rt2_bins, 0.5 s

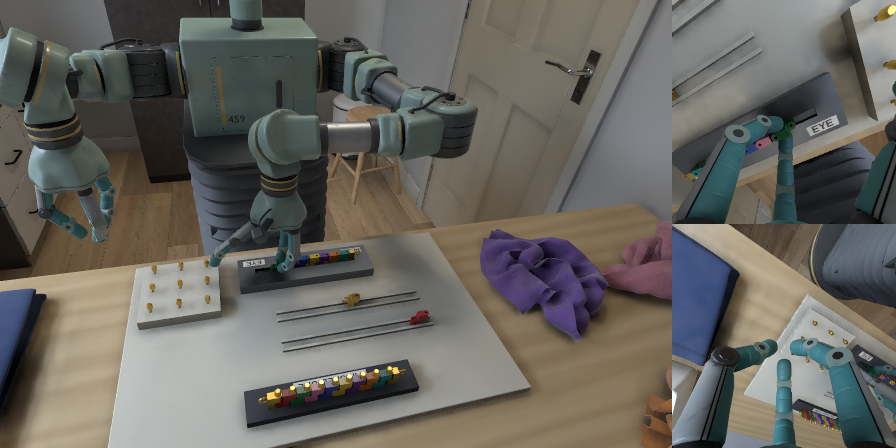R 417 -286 165, 0 0 -100, 1 100 0, 18, tips 0 -17 146, 14 9 146, -14 9 146. L 423 -8 49, 10 -5 -99, 3 -100 5, 74, tips 0 111 126, 10 -4 147, -12 -5 147. Base. Camera 987 -84 584, -75 24 -62, 26 96 6

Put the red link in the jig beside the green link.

0 128 128 128 128 128 128 222 128 128 128 128 128 128 128 128 128 128 128 128 128 128 128 101 128 128 128 136 124 129 121 124 129 128 128 128
